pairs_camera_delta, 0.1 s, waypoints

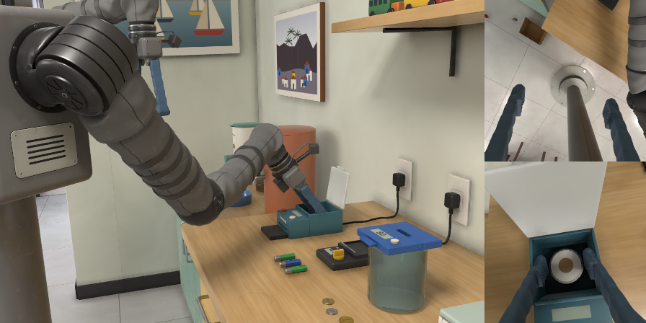R 206 136 1297, 59 74 32, 27 19 -94, 58. L -221 -124 1133, 4 98 21, 60 14 -79, 124. Camera 457, -4 -98 -21

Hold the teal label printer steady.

R: position x=+1 y=+15 z=+3 rotation rx=+0.1 ry=+0.4 rz=-0.4 grip=+1 | L: position x=+0 y=+0 z=+0
